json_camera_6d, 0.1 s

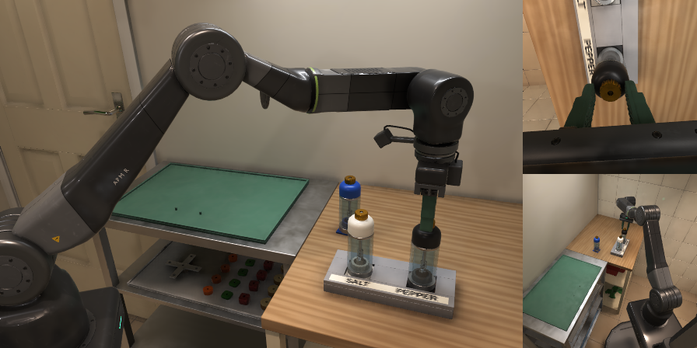R 299 79 793, 7 90 42, 40 -41 82, 34. Base. Camera 603, -7 -90 -43
{"arm": {"position": [0.299, 0.079, 0.793], "rotation": [-0.915, -0.112, 0.388, 0.398, -0.413, 0.819], "gripper": 0.034}, "base": [0.000, 0.000, 0.000]}

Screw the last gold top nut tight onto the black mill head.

{"arm": {"position": [0.299, 0.079, 0.793], "rotation": [-0.914, -0.112, 0.389, 0.399, -0.414, 0.818], "gripper": 0.000}, "base": [0.000, 0.000, 0.000]}
